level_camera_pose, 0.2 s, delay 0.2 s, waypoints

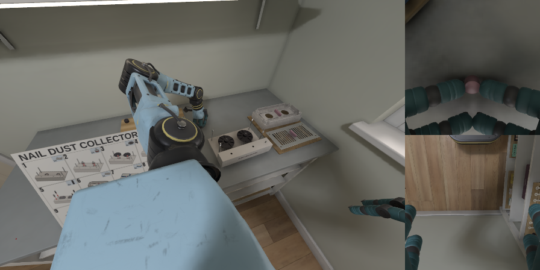R 349 303 9, 0 100 0, -30 0 95, 112, tips 19 -66 131, 19 66 131, -19 66 131, -19 -66 131. L -4 582 584, 16 99 -5, 33 -1 94, 11, tips 18 13 108, 19 -14 108, -19 -7 109, -19 8 109. Base. Head 72 49. Camera 578, 0 75 66, 100 0 0
R587576252500600500470500595112t500500500i500500500m500500500r500500500 L499646396516599495533499594011t500500500i500500500m500500500r500500500 B500500500 E500500

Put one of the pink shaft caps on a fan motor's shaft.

L500639395517598495533500594009t500499500i500501500m500500499r500500499
